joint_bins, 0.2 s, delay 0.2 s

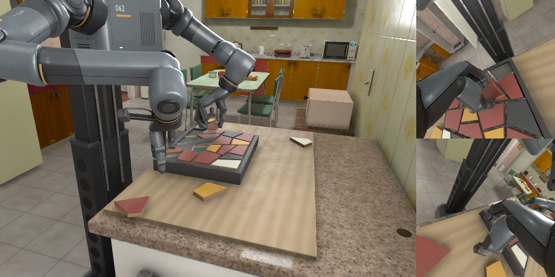R joints 26 68 -37 113 107 -88 -93, 401 -234 94, 0 2 -100, -69 72 2, 68, tips 17 4 124, 27 89 124, 6 89 125, -13 40 67. L joints 39 43 -52 118 90 -96 -79, 376 67 98, 7 6 -100, 88 46 9, 32, tips 16 -21 123, 26 -70 125, 6 -69 124, -14 -42 56. Torso joints 881. Base. Camera 846 -752 414, -47 80 -36, 86 51 2

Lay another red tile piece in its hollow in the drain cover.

124 129 127 110 124 124 108 181 128 128 128 128 128 128 128 128 128 128 128 128 138 108 118 110 121 129 124 47 128 128 128 128 128 128 128 128 128 128 128 128 128 128 128 128
